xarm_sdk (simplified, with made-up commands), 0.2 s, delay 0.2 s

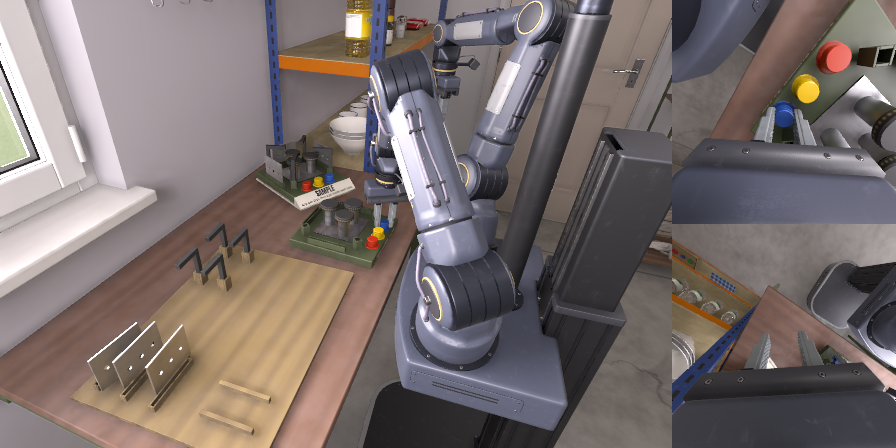R 190 -484 1113, 0 0 -100, -58 82 0, 40. L 267 -196 902, 1 0 -100, 89 46 0, 25. Base. Camera 112 713 1482, 26 -80 -54, -95 -31 2
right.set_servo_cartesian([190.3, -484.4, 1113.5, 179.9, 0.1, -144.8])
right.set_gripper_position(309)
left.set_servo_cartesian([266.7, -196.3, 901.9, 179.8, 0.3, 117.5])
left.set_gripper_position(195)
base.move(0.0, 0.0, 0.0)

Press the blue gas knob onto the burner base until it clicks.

right.set_servo_cartesian([190.6, -484.5, 1113.3, 179.8, 0.1, -144.8])
left.set_servo_cartesian([266.2, -195.9, 898.9, 179.8, 0.1, 117.5])
left.set_gripper_position(311)
base.move(0.1, 0.1, 0.0)
